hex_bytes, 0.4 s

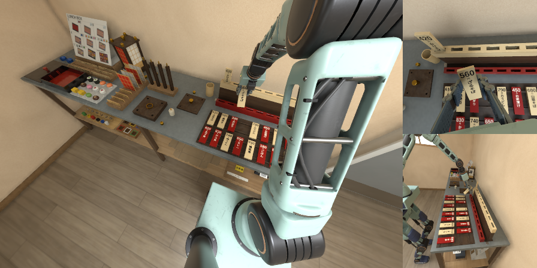R 231 502 583, 6 91 41, 99 -1 -14, 41. Base. Camera 718, 0 85 53, 100 0 0

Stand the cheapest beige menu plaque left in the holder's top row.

A476E46DB856B99798C5A800800800
